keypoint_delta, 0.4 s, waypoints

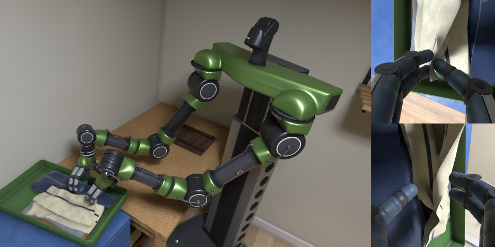R -357 850 753, -11 65 -76, -22 -76 -62, 40, tips 0 -29 145, 12 28 147, -12 28 146. L -267 814 676, -47 86 -18, 33 37 87, 0, tips 0 8 147, 12 -8 148, -12 -7 148. Base. Camera 939, 7 52 85, 99 -13 0

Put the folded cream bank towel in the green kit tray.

R488506445513507508508504500t500499500i500501500m500500500 L500500500t500472484i500523488m500523487 B500500500
